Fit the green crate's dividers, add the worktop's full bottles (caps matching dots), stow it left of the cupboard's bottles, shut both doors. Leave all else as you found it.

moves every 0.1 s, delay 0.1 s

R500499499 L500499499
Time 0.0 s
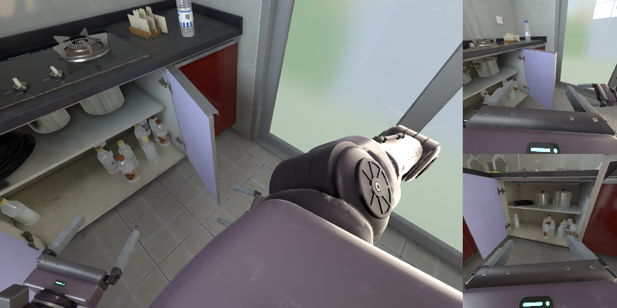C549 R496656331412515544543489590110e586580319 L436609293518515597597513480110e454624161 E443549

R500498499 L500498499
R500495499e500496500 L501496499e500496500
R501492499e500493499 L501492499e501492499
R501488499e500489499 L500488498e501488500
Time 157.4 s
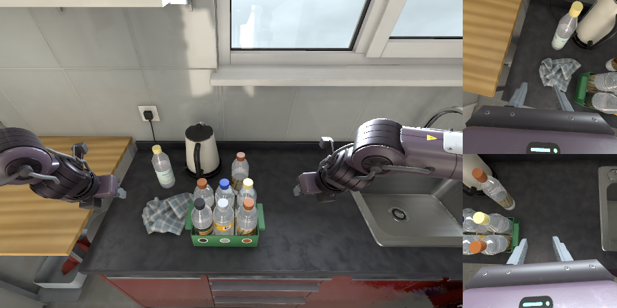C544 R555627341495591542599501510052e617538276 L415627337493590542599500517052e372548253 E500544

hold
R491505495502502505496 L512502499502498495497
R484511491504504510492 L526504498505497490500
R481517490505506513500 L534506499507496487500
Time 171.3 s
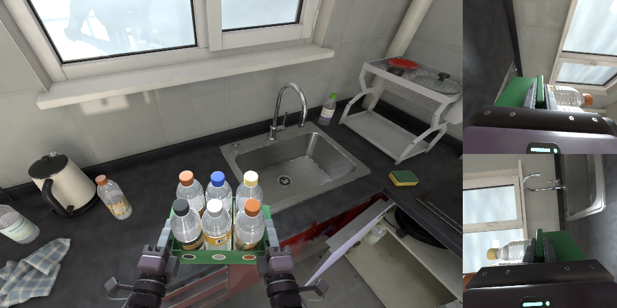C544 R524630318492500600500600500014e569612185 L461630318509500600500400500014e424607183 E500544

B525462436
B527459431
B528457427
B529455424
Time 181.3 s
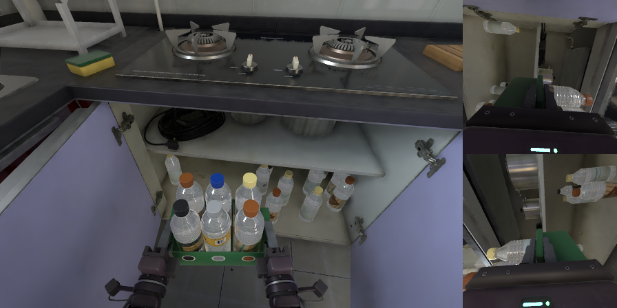C544 R524632318492502600500600498014e569612186 L460632318509502600500400502014e424607183 E500544

R500514499e500521501 L500514499e500521501
R501514500e500521501 L501514500e500521501
R500514500e500520501 L500513500e500521501
R500514499e500520501 L500514499e500520501
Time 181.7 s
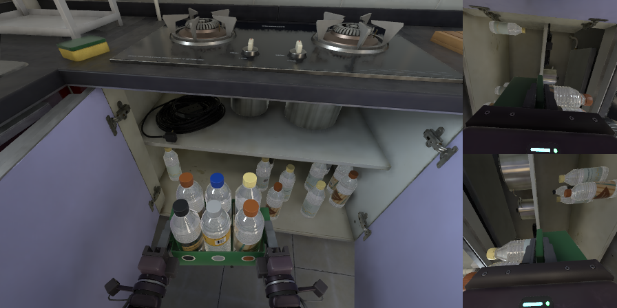C544 R524631318492502600500600498014e568612186 L461632318509502600500400502014e424607183 E500544

R500514499e501520501 L500513499e500520500
R501514500e501520501 L501514499e500521501
R500513500e500521501 L500513500e500521501
R500514499e500521501 L500514500e500521501
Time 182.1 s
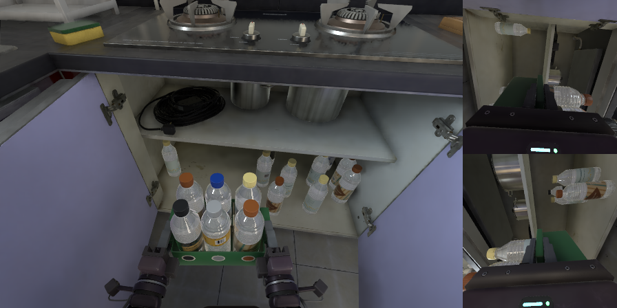C544 R524632318492502600500600498014e569612186 L460632318509502600500400502014e424607183 E500544

R500514499e500521501 L500514499e500521501
R501513499e501521500 L501513499e500521500
R501509500e501521500 L501509500e499520500
R500505500e501516501 L500505500e499516500
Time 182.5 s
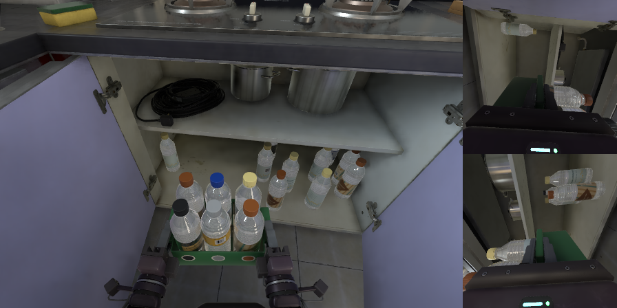C544 R524631318492502600500600498014e569611186 L461631318509502600500400502014e424606183 E500544

R500502500e500510501 L500501500e500510501
R500498500 L500497500
hold
hold
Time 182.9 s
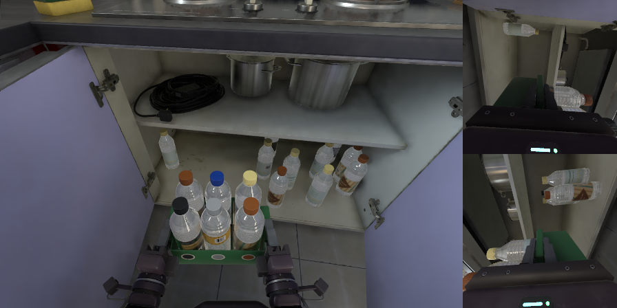C544 R524630318492502600500600498014e568612186 L460630318509502600500400502014e424607183 E500544

hold
R501496511503501500500 L501497513503501500500
R501499524 L501499527
R501500533503502500500 L501500536503502500500
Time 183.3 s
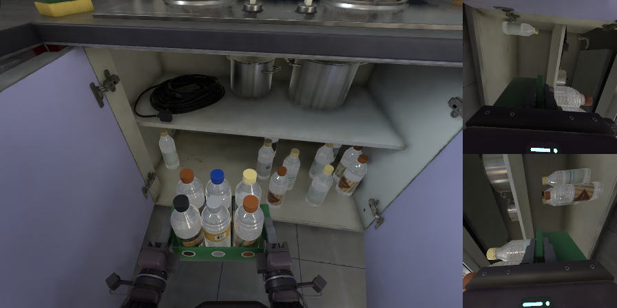C544 R524631322493502600501600498014e568613187 L461631323510501600500400502014e424609185 E500544

R501501535503502500500 L501500540503502500500
R501501537503502500500 L502501542503502500500
R501501538503502500500 L501501543503502500500
R501501537503502500500 L501501543503503500500
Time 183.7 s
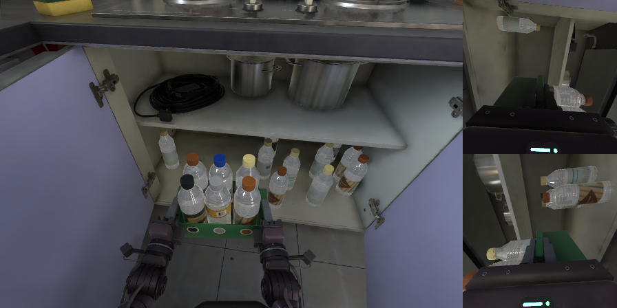C544 R524634338496501600501600499014e562622199 L461634340513501599500400501014e425620199 E500544

R501503536502502501500 L502502542
R502509535 L502508538
R502515533502500500500 L502514534502501500500
R503519531 L503519532
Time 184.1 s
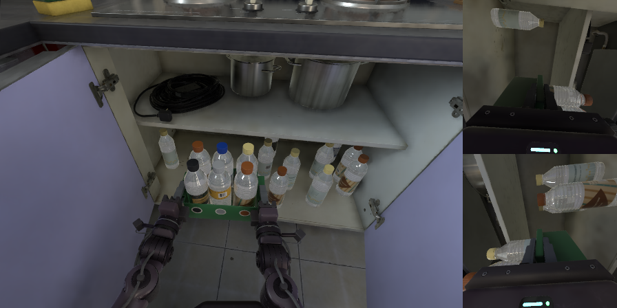C544 R525641356498501600500600499014e556629217 L462642360515501599500400501014e428628220 E500544

R503520530 L503519530
R502518529 L501518529
R501516528502500500500 L501516529
R501514529 L501513529
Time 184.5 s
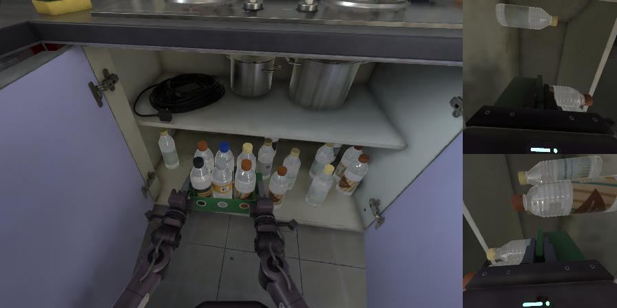C544 R526653369499501600501600499014e553630231 L462653373516501599499400501014e432630234 E500544

R501513528 L501512528
R501512525 L501511525
R502511523 L501511523
R503511521 L502511521
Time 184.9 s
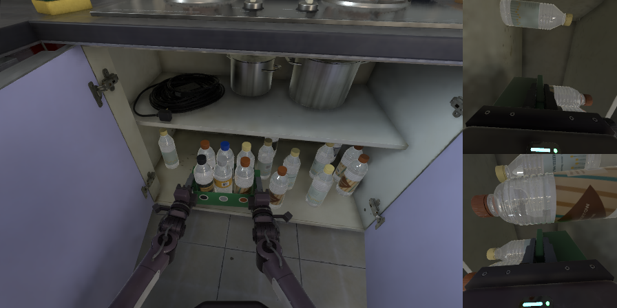C544 R526662380499501600501600499014e550629245 L463662385516501599499400501014e437629248 E500544

R504511519 L503511520
R503512518 L502511518
R503511516 L502511516
R502508510 L501507510
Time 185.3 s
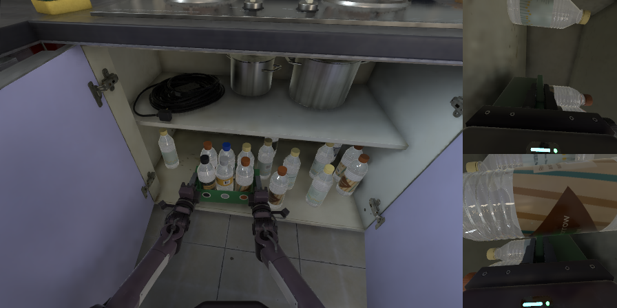C544 R527671388499501600501600499014e547626257 L464671392516501599499400501014e442625261 E500544

R501503505 L501503505
R501501503 L500501503
R501501502 L500500502503500500500
L500499500
